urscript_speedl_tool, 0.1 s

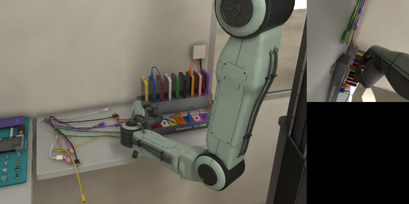R 13 686 1182, 74 27 62, -61 -13 78, 0, tips 22 49 129, 25 62 131, 9 55 75, -14 52 67. Camera 1612, 0 47 88, 100 1 0

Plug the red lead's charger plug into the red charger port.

speedl(in_tool([0.000, 0.000, 0.000, 0.00, 0.00, 0.00]), a=5)
rq_move(255)
set_thumb([0.000, 0.000, 0.000])
set_index([0.000, 0.000, 0.000])
set_middle([0.000, 0.000, 0.000])
set_ring([0.000, 0.000, 0.000])
